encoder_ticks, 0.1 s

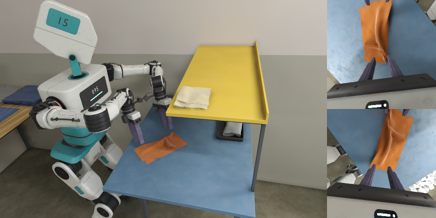R joints 99 6 -99 115 84 -90 47, 349 2 76, 23 -11 -97, 85 -46 26, 45. L joints 75 50 -74 118 76 -85 -52, 450 159 76, 21 -17 -96, -85 45 -27, 44. Torso joints 290. Base. Camera 887 -815 841, -36 77 -52, 92 37 -9
3177,2122,922,3355,3005,1029,2578,45,2898,2616,1208,3395,2911,1085,1456,44,290,0,0,2048

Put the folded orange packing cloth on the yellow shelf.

3174,2189,940,3345,3017,1058,2430,45,2914,2591,1215,3379,2936,1042,1532,44,290,0,0,2048
